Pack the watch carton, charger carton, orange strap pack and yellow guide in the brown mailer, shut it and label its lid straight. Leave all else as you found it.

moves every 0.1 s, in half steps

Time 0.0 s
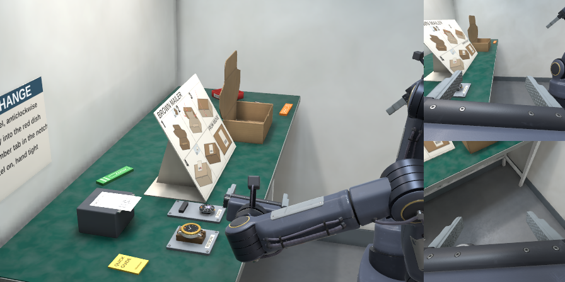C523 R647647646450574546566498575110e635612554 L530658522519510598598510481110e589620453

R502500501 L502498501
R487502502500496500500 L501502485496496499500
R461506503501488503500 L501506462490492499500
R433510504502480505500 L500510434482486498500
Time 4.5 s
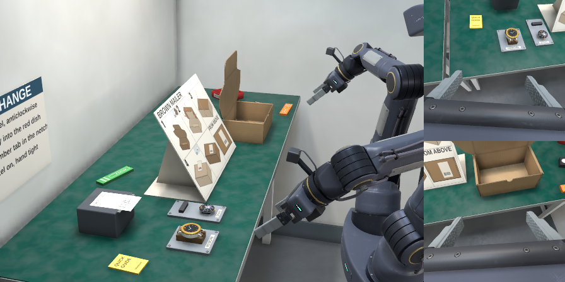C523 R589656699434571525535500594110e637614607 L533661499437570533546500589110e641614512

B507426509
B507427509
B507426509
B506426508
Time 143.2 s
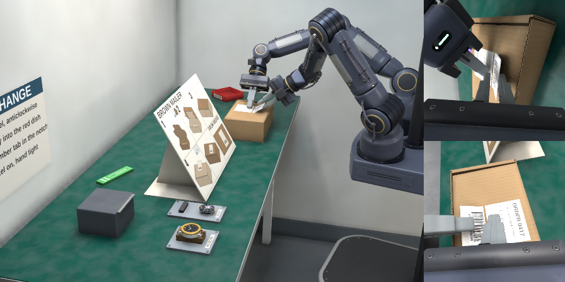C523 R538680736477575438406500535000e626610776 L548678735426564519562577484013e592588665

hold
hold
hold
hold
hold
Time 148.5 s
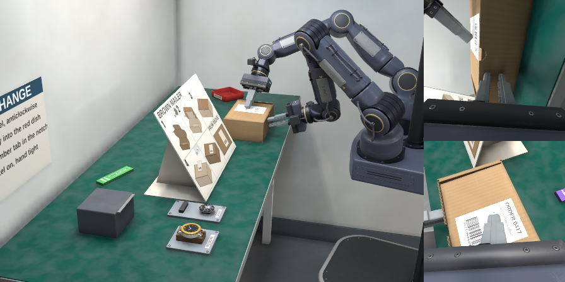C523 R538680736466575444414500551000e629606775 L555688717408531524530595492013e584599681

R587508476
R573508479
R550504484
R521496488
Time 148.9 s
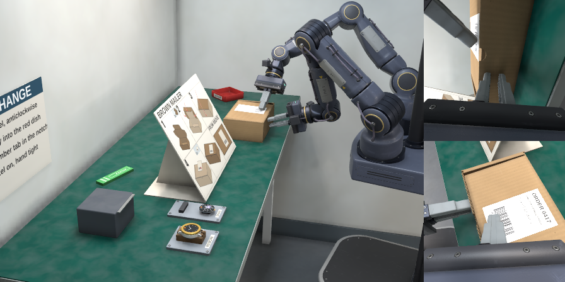C523 R550680732466575444414500551000e638598778 L556688717408531524530595492013e584599681

R489484494
R445480499
R415484501
R400494500
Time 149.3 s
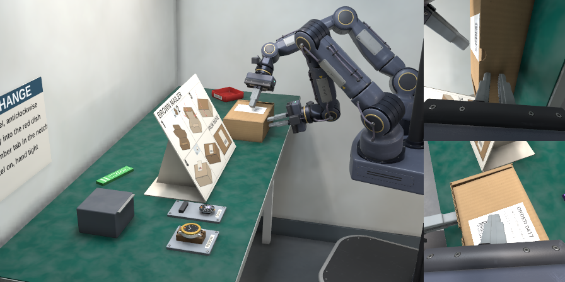C523 R537677732467575443414501551000e631602774 L555688717408531524530595492013e584599681

R406500502
R435512502
R470516500
R501512496
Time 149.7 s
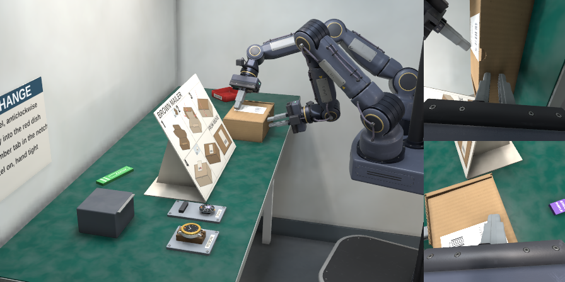C523 R526679732467575443414501551000e620613769 L555688717408531524530595492013e584599681

R526506492
R554506485
R578508477
R590508475
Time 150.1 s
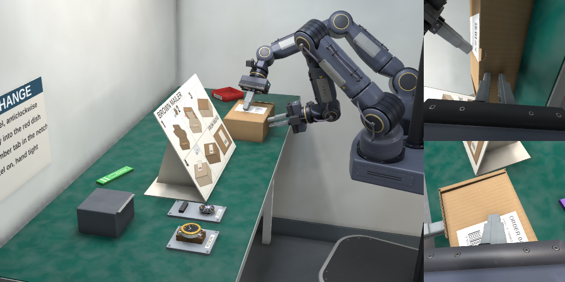C523 R536680729465575444414499552000e627606771 L556688717408531524530595492013e584599681

R590508475
R571508481
R552506487
R523494500
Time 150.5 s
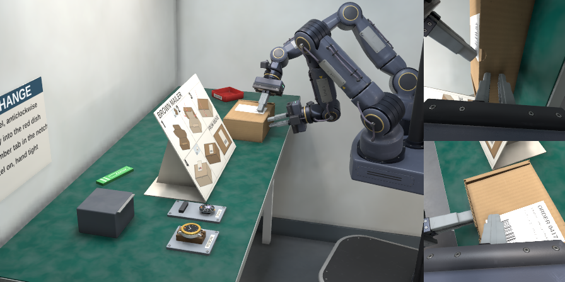C523 R548680726466575443414500551000e635598774 L555688717408531524530595492013e584599681

R498484516
R459480543
R433486563
R421494574
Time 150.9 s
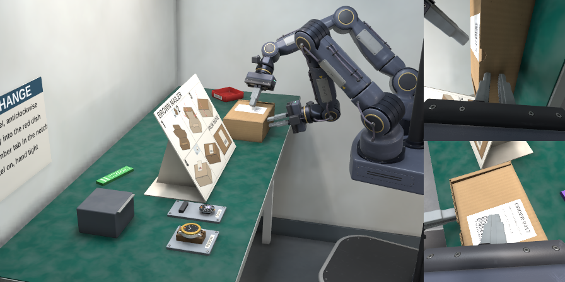C523 R538677736467575443414500551000e632602774 L555688717408531524530595492013e584599681

R426502569
R447512547
R473516522
R503512503e500510511
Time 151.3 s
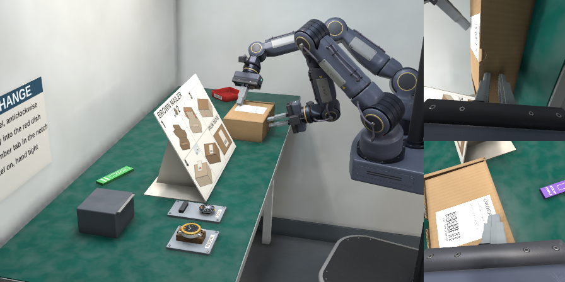C523 R529679745467575443414501551000e623613775 L555688717408531524530595492013e584599681

R528506493
R556506486
R578508477
R590508473
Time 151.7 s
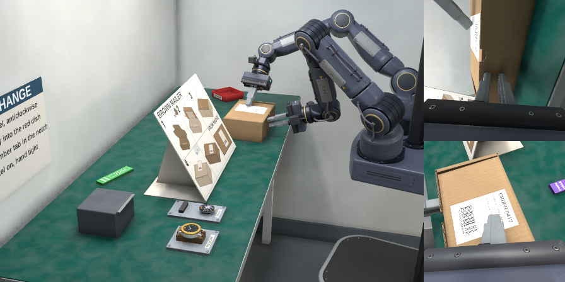C523 R539680742465575444414499552000e630606778 L556688717408531524530595492013e584599681

R590508473
R575508476
R553506483
R532506488
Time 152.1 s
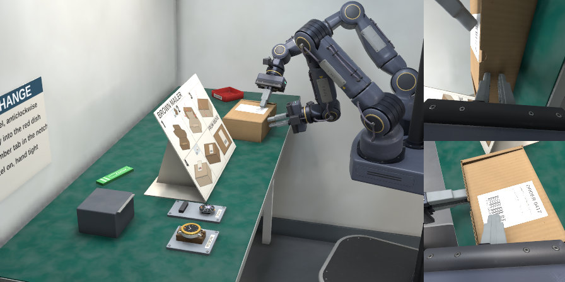C523 R552680739466575444414500551000e639598780 L555688717408531524530595492013e584599681

hold
hold
R508506496
R508502496501498498540 L503498499500500500540
R507486498501500498540 L515490493500500500540
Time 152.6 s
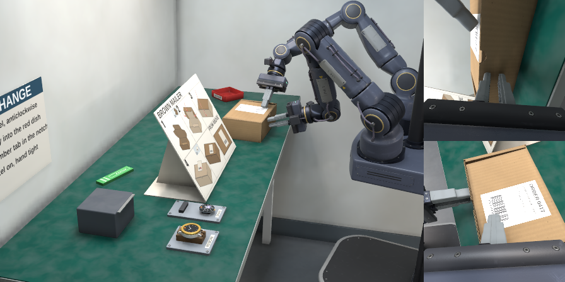C523 R553680739467575443414500551000e640598780 L556688717408531524530595492013e584599681

R504464501500502500540 L529478483499500497540
R501440515499508502540 L525450473498500493540
R498432529499514502540 L508426465498500489540
R496426541497522501534 L500414460498500489540
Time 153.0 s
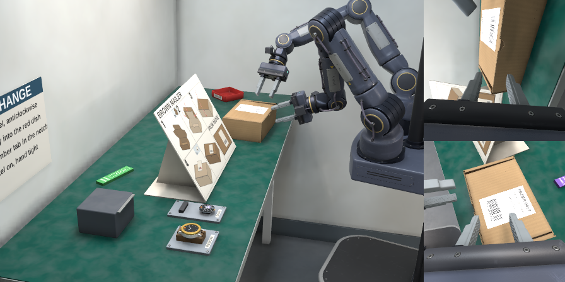C523 R552668743462575446418499557058e645593779 L559676711410537524535593491048e592588668

R495428549497526501500 L497416461498500489528
R494426559497530501500 L497414461496498488500
R495430556499528502500 L496416463496500488500
R496444545499522502500 L498430470497500490500
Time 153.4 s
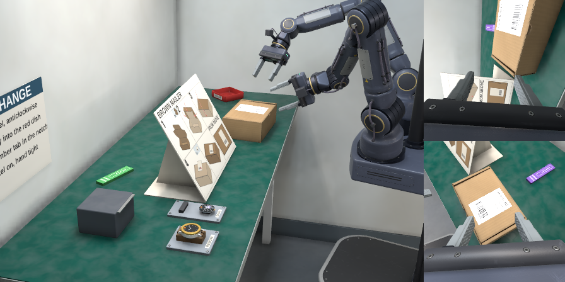C523 R551653755451574454431500572070e653587777 L558659703413545522543590489069e615577640

R499460533499516502500 L499448478498500493500
R498480516 L500474489
hold
hold
